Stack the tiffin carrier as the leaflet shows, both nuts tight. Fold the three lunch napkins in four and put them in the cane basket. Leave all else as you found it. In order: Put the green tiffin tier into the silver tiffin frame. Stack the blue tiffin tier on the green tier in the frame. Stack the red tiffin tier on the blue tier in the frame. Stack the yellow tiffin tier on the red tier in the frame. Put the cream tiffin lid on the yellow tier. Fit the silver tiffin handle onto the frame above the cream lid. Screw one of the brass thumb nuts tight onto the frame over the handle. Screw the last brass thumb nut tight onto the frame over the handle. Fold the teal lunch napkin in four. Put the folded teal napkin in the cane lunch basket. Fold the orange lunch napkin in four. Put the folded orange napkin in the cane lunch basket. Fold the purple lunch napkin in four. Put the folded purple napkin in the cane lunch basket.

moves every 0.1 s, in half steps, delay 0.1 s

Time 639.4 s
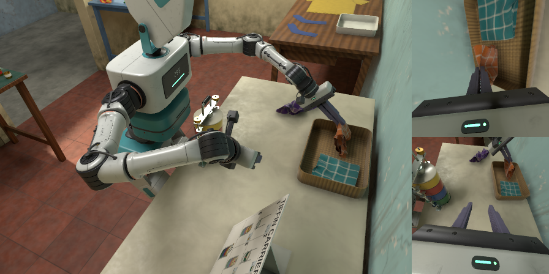C542 R523659406540571558583500444049e423630371 L617685468568567470439574528003e540638556

L494506504
hold
hold
hold
L498502499501500503500
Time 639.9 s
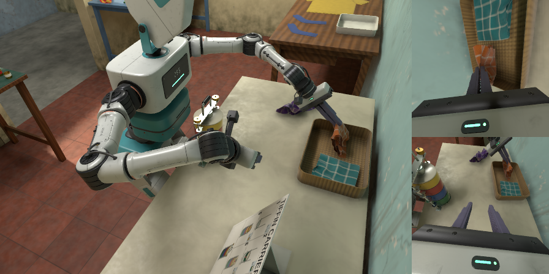C542 R523659406540571558583500444049e423630371 L616685469567568470438574528003e540638557

L496504501
L492508504503500505500
L489516509504500508500
L484518509503502509500
L484520509505500510500
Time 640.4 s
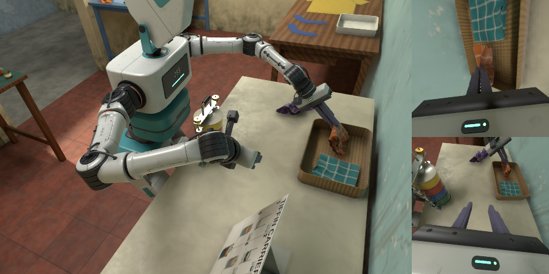C542 R523659406540571558583500444049e423630371 L614689470563572471434569530003e540638558

L484520509506500513500
L484522509506500513500
L484522509506500513500
L484524509508500515500
L486524510508500515500
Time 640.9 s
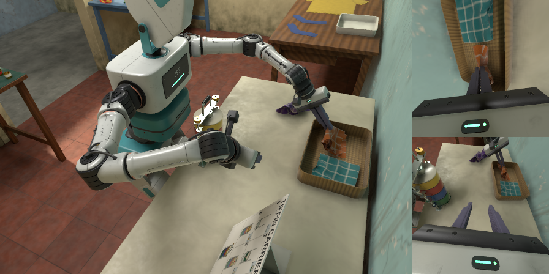C542 R523659406540571558583500444049e423630371 L609695473553581476426558534003e540639556

L488524511508500515500
L489524509506500515500
L490524505506500515500
L492522504504500512500
L495518503504500508500
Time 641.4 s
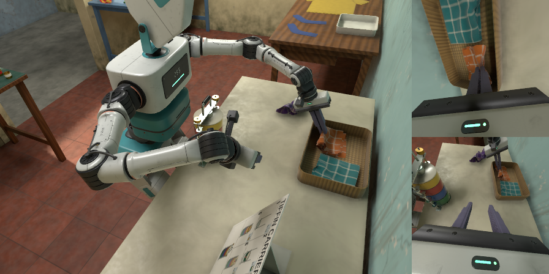C542 R523659406540571558583500444049e423630371 L606701475541589481419546537003e540640552

L497514501503500505500
L499510502503500503500
hold
hold
hold
L497506501501500503500e499496497
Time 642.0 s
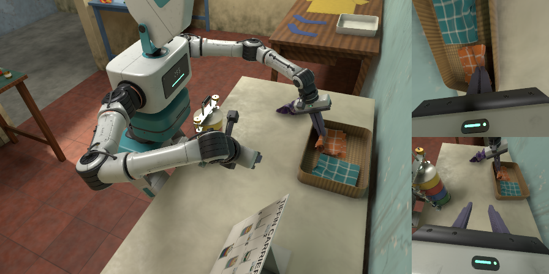C542 R523659406540571558583500444049e423630371 L606704475539590483418543538003e539641550

L495512503501500504500e502496494
Re500504500 L495514503501500504500
L497510503501500504513
L497502501501500503500
L498504499
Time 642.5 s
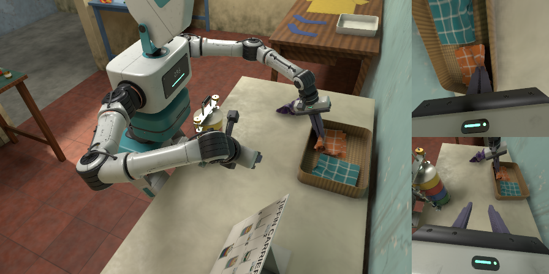C542 R523659406540571558583500444049e423630371 L605706476536592483417540538003e539640549

hold
hold
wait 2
L500498500
L500494500500500500503
L499488502
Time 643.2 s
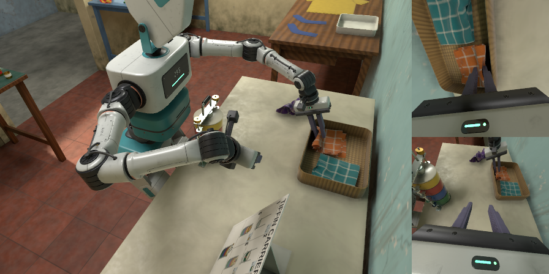C542 R523659406540571558583500444049e423630371 L605706475536592484416539538016e539640549

L497482503
L495474503
L495470503
L498470499499500497500
L503474497499500497497
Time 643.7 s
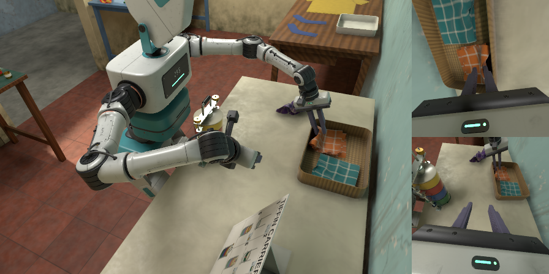C542 R523659406540571558583500444049e423630371 L604700476536592484417540538019e540637551

L515480492497500495500
L528488486496500492493
L537500485495500490500
L539512485496500488490
L534524488496500488500
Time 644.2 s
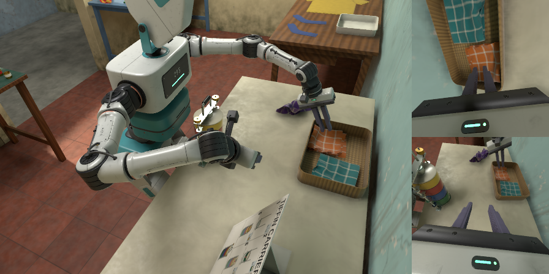C542 R523659406540571558583500444049e423630371 L611697473542588481420547537008e539638547

L527530488497500491500
L516522495497500495500
hold
L500500500
hold
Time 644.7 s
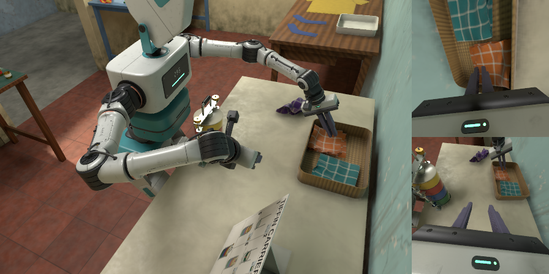C542 R523659406540571558583500444049e423630371 L616701471547586479422552536008e539641546

hold
L503502499499500497500
L504506499497500497500
L509512499496500492500
L514514496495500490500
L514516496495500490500
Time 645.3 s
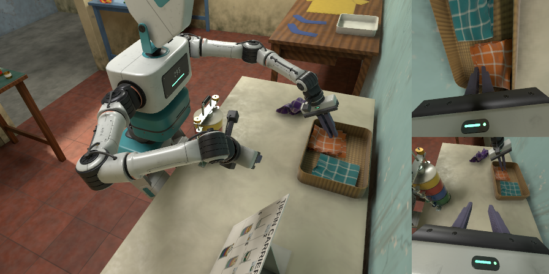C542 R523659406540571558583500444049e423630371 L617703471551583477425556535008e539643548

L513518498497500491500
L509518499498500493500
L505516497497500495500
L503514497
L505512497
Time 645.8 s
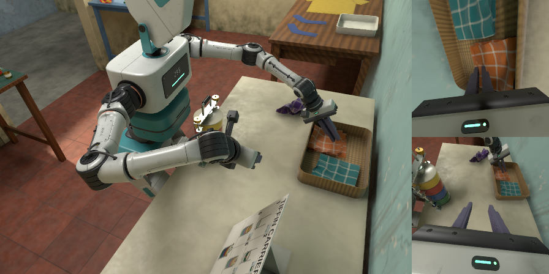C542 R523659406540571558583500444049e423630371 L620708470556579475429562533008e539646548

L508510496
L510506495
L511502493
L513500494
L513500492
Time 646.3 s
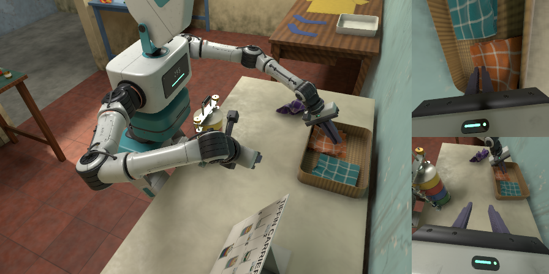C542 R523659406540571558583500444049e423630371 L622710469556579475429562533008e538647544

L515500494
L515500492
L515500492
L513498494
L510494495
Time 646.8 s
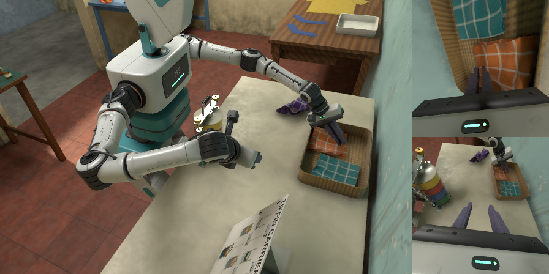C542 R523659406540571558583500444049e423630371 L626710467556579475429562533008e536648537

L507486498
L503480499
L497474501
L492470504
L487468506
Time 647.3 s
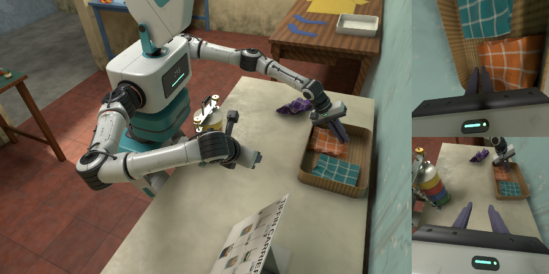C542 R523659406540571558583500444049e423630371 L626704467556578475429562533008e537645538

L485468508
L485468508
L487470506e505480523
L491480503e504480512
L495488503e502488507
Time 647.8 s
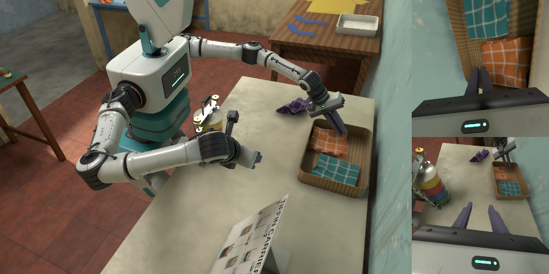C542 R523659406540571558583500444049e423630371 L623696469557578475429562533008e539640545

hold
hold
hold
hold
L497496503501500503500
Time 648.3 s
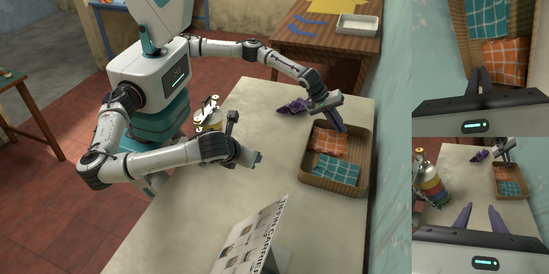C542 R523659406540571558583500444049e423630371 L623695469556579475429562533008e539640545

L494490504501498504505
L491484509502496507500
L484482516503496509500
L480478523504496512500
L477476530506494515507
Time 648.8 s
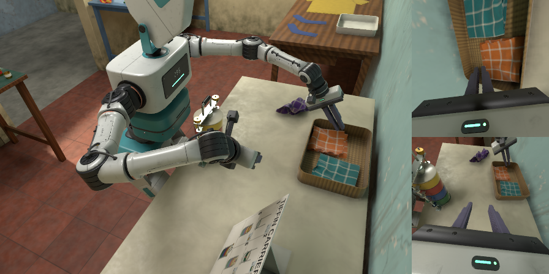C542 R523659406540571558583500444049e423630371 L619691472551583478423555532013e539636547

L475478536505494516500
L474482540503494516500
L471482543504494514500
L470486547506494515505
L469488549505494516500
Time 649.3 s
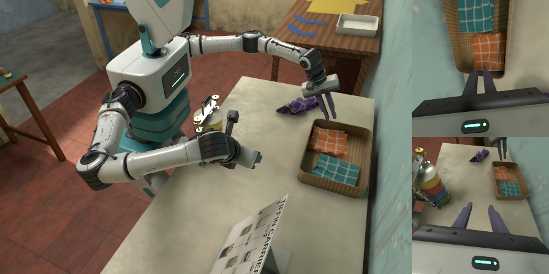C542 R523659406540571558583500444049e423630371 L611686484540590484414543529020e540632554

L468490551505494516500
L467492554505494516500
L467494556505494516505
L465498556506494515500e497490539
L465500556506494515500e498492537
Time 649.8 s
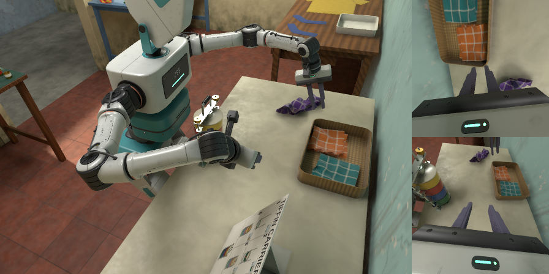C542 R523659406540571558583500444049e423630371 L602684498527596490408529526025e539630565

L465504556505494516500e496496537
L465508556505494516505
L465510554505494516500
L464510551505494516500
L464514551506494515500
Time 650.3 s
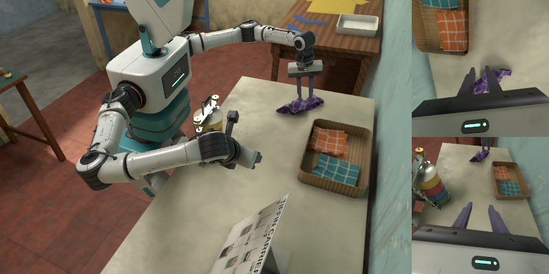C542 R523659406540571558583500444049e423630371 L592685514513599496403513521030e538631575

L465516547504494514504
L468518540504496514500
L473518531504496512500
L480514521503496509500
L489508513502498507500
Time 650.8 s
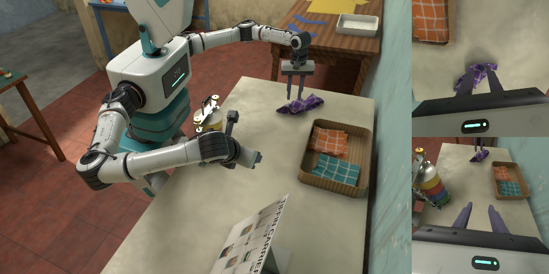C542 R523659406540571558583500444049e423630371 L584690524502600500401502517034e536633582

L496504507
hold
hold
hold
L500498500500496500500
L497498501500492500500
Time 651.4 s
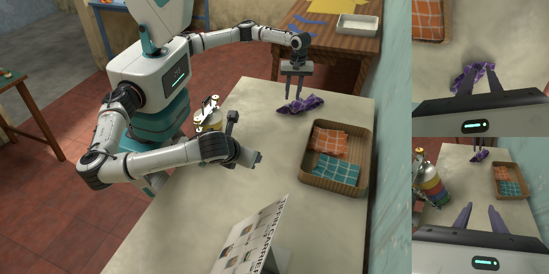C542 R523659406540571558583500444049e423630371 L583690525500600500401500515034e536633582

L494500504500488500500
L494500506500482500500
L493500508500474500500
L492500510500470500500e496496511
L492500512500468500500e496496513
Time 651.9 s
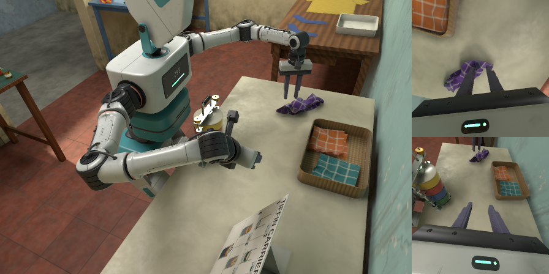C542 R523659406540571558583500444049e423630371 L581690526501600500400501495034e535633585

L489500513500466500500e495500515
L489502513499464502500e492500518
L489502513497464501500
L490502511500466500500
L490504511500466500500
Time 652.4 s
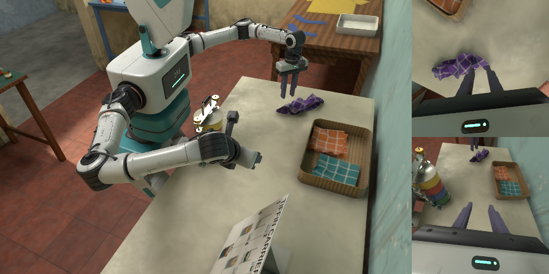C542 R523659406540571558583500444049e423630371 L579690530501600500407500462034e533633590

L491506514500464500500
L491504514499464502500
L490504511499464502500
L492506512500464500500
L492508512500466500500
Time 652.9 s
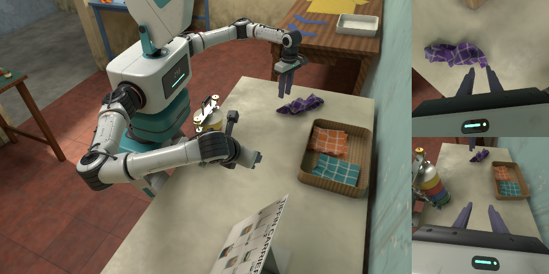C542 R523659406540571558583500444049e423630371 L576692533500600499426500433034e532635594

L492508512500466500500
L492506512500464500500
L492506510500464500500e491496516
L492508510497464501500
R500500500 L492508510499464502500
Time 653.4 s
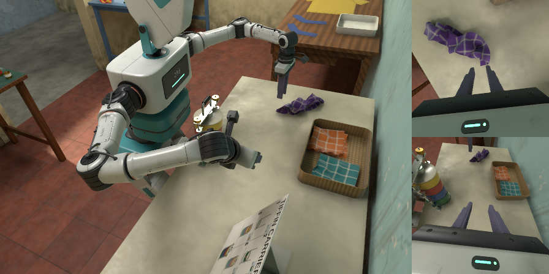C542 R523659406540571558583500444049e423630371 L574694537501600499453499412034e529635598

L492510510500466500500
L492510510500466500500
L493510508500464500500
L495508509500464500500
L495508509500466500500
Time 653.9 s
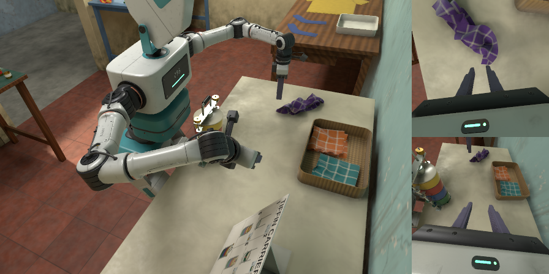C542 R523659406540571558583500444049e423630371 L572697539501600499486499401034e528636601

L496510507497466501500
L496512505497464501500
L496512505500464500500
L496510505500464500500
L497510503500466500500e498498506
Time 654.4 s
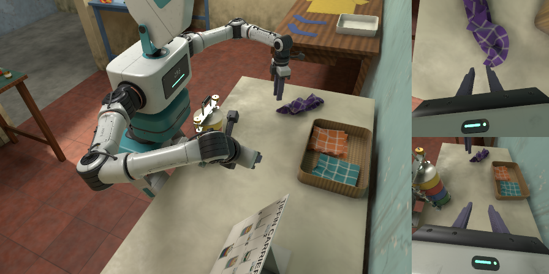C542 R523659406540571558583500444049e423630371 L571700541501600499520498402034e526638603

L499510504500468500500e497496503
L499510502500470500500
L499510502500474500500
L500508500500480500500
L500506500500486500500
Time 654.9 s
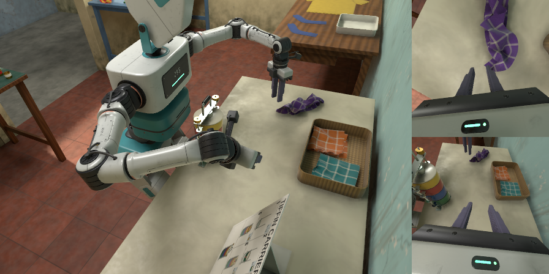C542 R523659406540571558583500444049e423630371 L570702541502600499546498411034e526638603

L500508500500492500500
L501514498500496500500
L501518498
L501522496
L501524496
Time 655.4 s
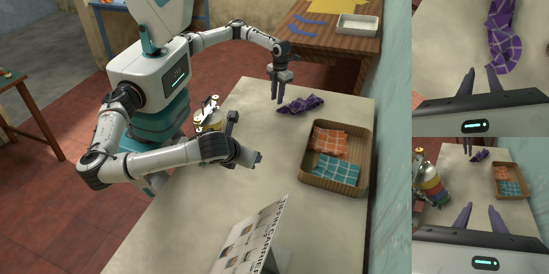C542 R523659406540571558583500444049e423630371 L571706541502600499549498413034e526639603

L503524497
L503524497
L504520495
L505514491
L506508489
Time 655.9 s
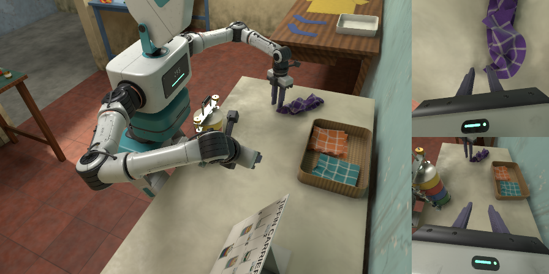C542 R523659406540571558583500444049e423630371 L572712539501600499549498413034e527641601

L506504487
L506502489
L506502489
L504502493
L504500495
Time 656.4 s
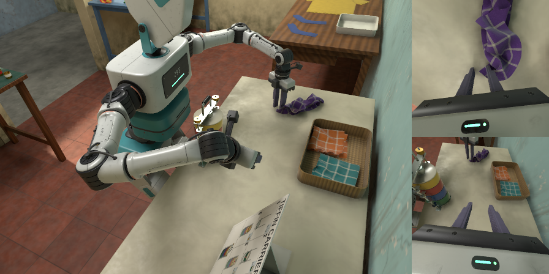C542 R523659406540571558583500444049e423630371 L573713537501600499549498413034e529642599

L501500498
L500500500
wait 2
L499502496
L498506493
L497506495
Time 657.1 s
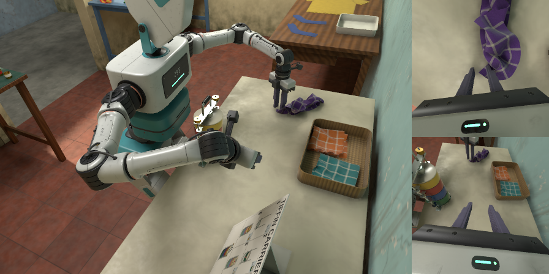C542 R523659406540571558583500444049e423630371 L573714536502600499549498413034e529642598

L499506497500500500497
L501504498
L501504496498500499492
L504504495
L503502497500500500488
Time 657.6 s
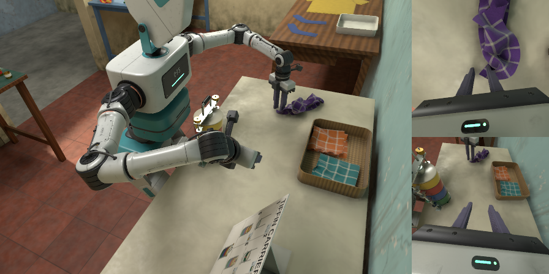C542 R523659406540571558583500444049e423630371 L573714535502600498549497413030e529642598

L501502496500500500500
L501504496500500500495
L502502494
L502502494498500499495
L504504495
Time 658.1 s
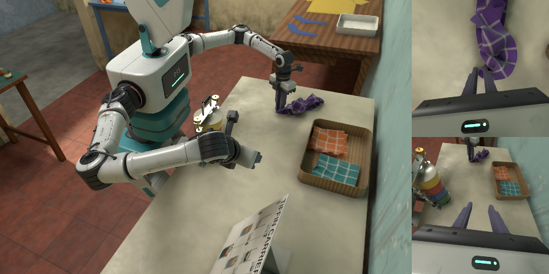C542 R523659406540571558583500444049e423630371 L574714533502600498549497413012e530642597

L503502497500500500494
L504502495500500500494
L504504495500500500495
L502502494
hold
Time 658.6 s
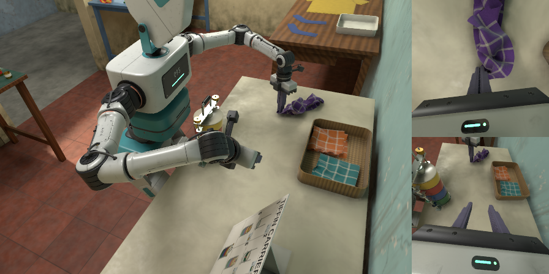C542 R523659406540571558583500444049e423630371 L575714532502600497550496413002e530643596

hold
hold
hold
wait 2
L502500501
L502494501e499492502
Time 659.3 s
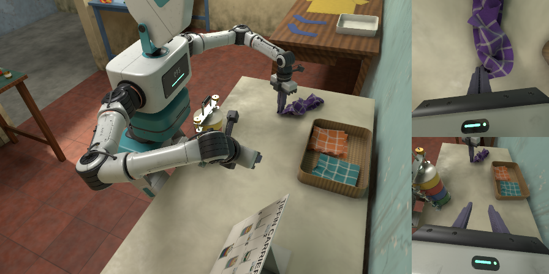C542 R523659406540571558583500444049e423630371 L575714532503600497549496413002e530643596

L503484499497500501500e499490502
L503476499497498501500e499488504
L502468501497496503500
L502460501497494503500
L503454499497494503500
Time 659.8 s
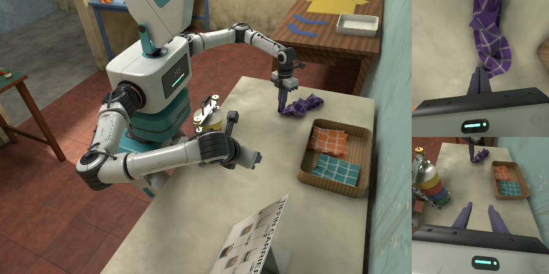C542 R523659406540571558583500444049e423630371 L575708532501600495551495414002e530639596

L504450499494492504500
L505444497494492504500
L504442499494490504500
L503440497494490506500
L504438495492490506500
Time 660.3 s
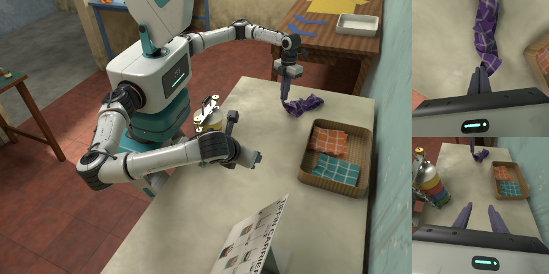C542 R523659406540571558583500444049e423630371 L576693532498599489559493419002e530635596

L504438495492490506500
L504438495492490506500
L503436492492488506500e503474492
L503436491492488506500e504470489
L503436491492488506500
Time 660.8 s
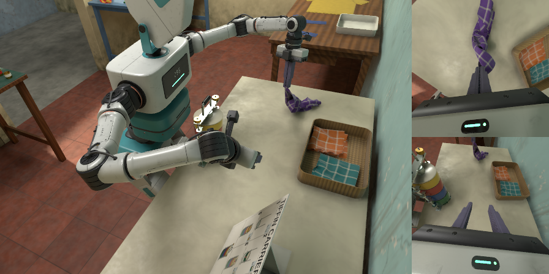C542 R523659406540571558583500444049e423630371 L577675530494598481567490426002e531629594

L501436490492488506500
L500434487492488506500
L500434487492488506500
L501436485491488508500
L501436485489488507500
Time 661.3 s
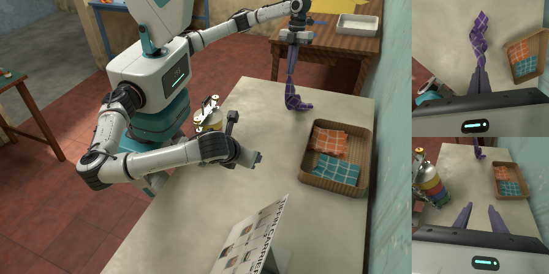C542 R523659406540571558583500444049e423630371 L578657527491596472576488436002e532623589

R503502503503498499500 L499438483490486505500
R506502508505498497500 L499438483492486506500
R508504513508498494500 L498438480491486508500
R511506518511498493500 L497440478489486507500
R512506521513498492500 L496442475489486507500e497472484
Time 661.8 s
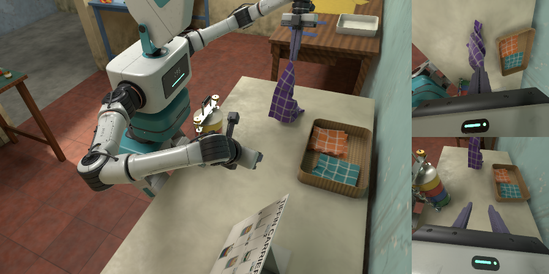C542 R524660409541567562583500445049e423632370 L577639522489592462584488447002e533616584

R513506523516498491500 L496444475489486507500
R515508524516498491500 L494444475489486507500
R516508522513498492500 L494446473489486507500
R515506524513496492500 L493450470489486507500
R513508523516496491500 L492452468489484509500
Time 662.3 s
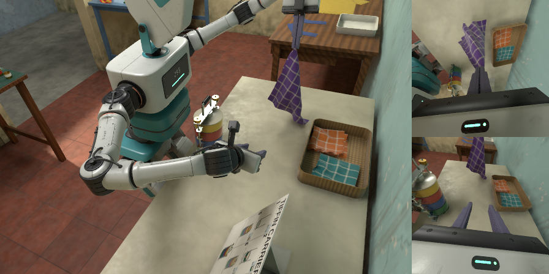C542 R528662416544553572585501447049e424636370 L576622514489586450592490461002e532610579

R513508523516498491500 L490454465487484508500
R515506524513498492500 L489456465487486506500
R515506524513498492500e508508501 L487458464489486507500
R514508521514498490500e510510501 L487462462489484509500
R514506521514498490500e512520502 L486466460489484509500
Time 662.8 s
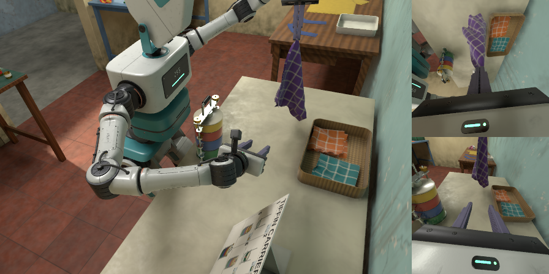C542 R532664422546540579586501449049e426640371 L573611505490580441597493475002e532606576

R515508524515498492500 L484470459487486506500e499494504
R515508524515498492500 L484476459489486507500e497496508
R514506521514498490497 L487480464489488507500
R512506521513498492500 L487486468492490506500
R513506519513498494500 L489490475494492504500
